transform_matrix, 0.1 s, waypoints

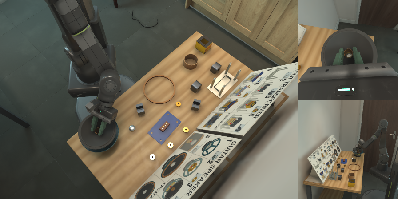R 452 85 107, 57 -38 -73, -56 -83 0, 26. Camera 747 310 996, -42 0 -91, 7 100 -4
matrix: 0.608 -0.556 0.567 0.452 -0.404 -0.831 -0.382 0.085 0.683 0.003 -0.730 0.107; gripper: 0.026

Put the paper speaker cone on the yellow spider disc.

matrix: 0.609 -0.555 0.567 0.452 -0.404 -0.832 -0.380 0.086 0.682 0.002 -0.731 0.095; gripper: 0.022
